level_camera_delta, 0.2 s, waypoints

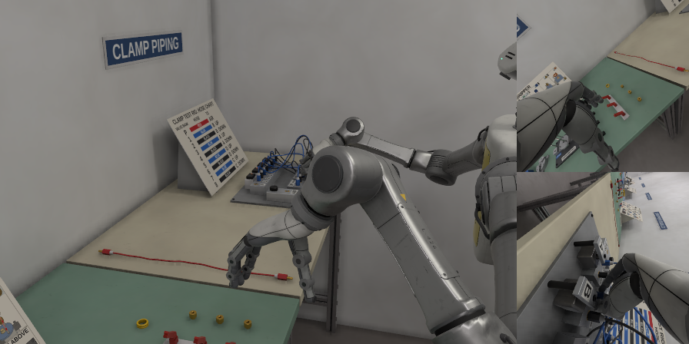R 153 552 1626, -63 69 35, -51 -4 -86, 7, tips 16 34 134, 17 66 135, 7 48 68, -11 46 61. L 24 417 679, 0 100 0, 89 0 -45, 104, tips 9 10 133, 25 -112 135, 7 -113 135, -11 -113 131. Base. Camera 1469, 0 32 95, 100 1 0

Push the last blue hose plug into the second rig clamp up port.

R500500500500500500507t499496500i499506500m500499508r500499505 L500500500 B500500500
